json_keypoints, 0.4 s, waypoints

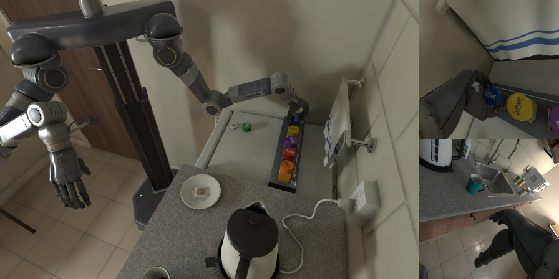R 425 -158 241, 0 0 -100, 100 0 0, 96, tips 15 -12 123, 21 106 124, 4 106 125, -13 107 122, -28 104 102. L 292 690 122, 1 0 -100, 7 -100 1, 52, tips 15 -13 124, 24 -80 125, 6 -80 125, -10 -40 66, -22 -39 60. Base. Camera 910 113 791, -68 18 -71, 32 94 -7
{"right": {"points": [425.7, -158.2, 360.6, 367.5, -158.2, 240.8, 483.5, -158.3, 240.5], "thumb": [14.9, -12.0, 123.1], "index": [21.1, 105.6, 124.2], "middle": [3.9, 106.3, 125.3], "ring": [-12.6, 106.7, 121.6], "little": [-28.2, 104.3, 102.2]}, "left": {"points": [291.4, 690.4, 242.2, 294.5, 653.8, 122.4, 289.7, 725.9, 122.0], "thumb": [15.2, -13.0, 124.4], "index": [24.0, -80.4, 125.3], "middle": [5.9, -80.2, 125.2], "ring": [-10.0, -40.3, 66.1], "little": [-21.5, -39.0, 59.6]}, "base": [0.0, 0.0, 0.000]}

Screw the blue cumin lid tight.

{"right": {"points": [425.7, -158.2, 360.8, 367.5, -158.1, 240.9, 483.5, -158.1, 240.7]}, "left": {"points": [291.9, 690.9, 242.1, 318.1, 671.0, 122.3, 267.0, 710.1, 121.9], "thumb": [15.2, -17.5, 124.4], "index": [24.0, -75.9, 125.3], "middle": [5.9, -75.7, 125.2], "ring": [-9.9, -40.4, 66.0], "little": [-21.3, -39.0, 59.6]}}
